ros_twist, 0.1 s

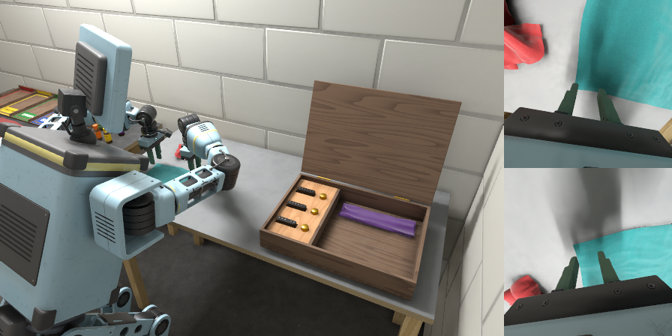R 550 -15 49, 0 1 -100, -99 -14 -1, 36. L 523 190 49, 0 1 -100, -99 -14 0, 36. Base. Camera -356 -909 891, 69 46 -56, 54 -84 -3

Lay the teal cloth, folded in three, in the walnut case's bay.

right_twist: {linear: {x: 0.005, y: -0.005, z: -0.073}, angular: {x: 0.00, y: 0.00, z: 0.04}}
right_gripper: {position: 0.036}
left_twist: {linear: {x: 0.001, y: -0.004, z: -0.076}, angular: {x: 0.00, y: 0.00, z: 0.00}}
left_gripper: {position: 0.036}
cmd_vel: {linear: {x: 0.000, y: 0.000}, angular: {z: 0.00}}
